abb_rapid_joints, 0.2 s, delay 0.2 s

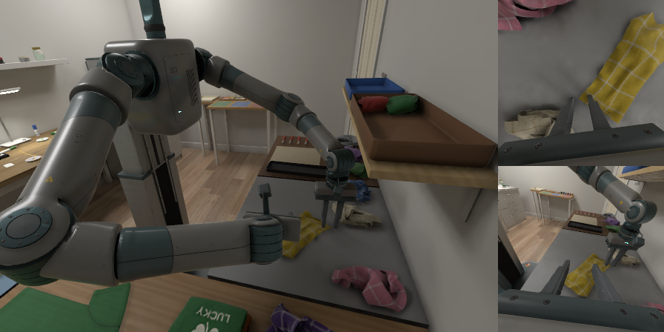R joints 35 63 -53 100 -54 59 -84, 501 -237 934, -3 87 -50, 100 4 0, 55. L joints 66 1 -92 55 -107 75 -25, 657 -49 775, -2 0 -100, -99 -13 2, 32. Torso joints 793. Camera 591 -769 1377, -27 85 -46, 96 28 -5
T_ROB_R: MoveAbsJ [34.7,62.8,-53.5,100.5,-53.8,59.0,-84.3], vmax, fine, tool0;
T_ROB_R: g_MoveTo 54.6;
T_ROB_L: MoveAbsJ [66.3,0.5,-92.4,55.4,-107.4,75.0,-25.1], vmax, fine, tool0;
T_ROB_L: g_MoveTo 32.4;
Set_torso [793.2];

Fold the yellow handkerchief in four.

T_ROB_R: MoveAbsJ [34.7,62.7,-53.5,100.4,-53.8,59.0,-84.3], vmax, fine, tool0;
T_ROB_L: MoveAbsJ [65.9,0.2,-92.5,54.6,-107.4,74.6,-25.5], vmax, fine, tool0;
